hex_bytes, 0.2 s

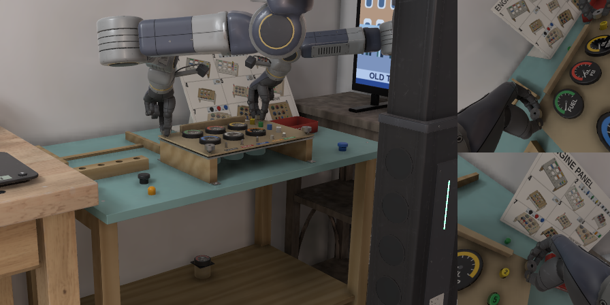R 94 409 1844, 0 100 0, -48 0 88, 17, tips 16 31 124, 24 63 125, 6 62 125, -10 43 56, -22 42 51. L -162 410 1652, 0 100 -1, 18 -1 -98, 17, tips 16 -30 124, 24 -62 125, 7 -63 125, -10 -42 56, -22 -41 51. Base. Camera 500, 0 27 96, 100 -1 0

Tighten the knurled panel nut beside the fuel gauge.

7FD8077FF7FF80CB3BFB07F67D780E7F881180280080C80D8008008008008008007FB8057FE7F97E7B0DFAB800800800800800800800800800800800800800800800800800800
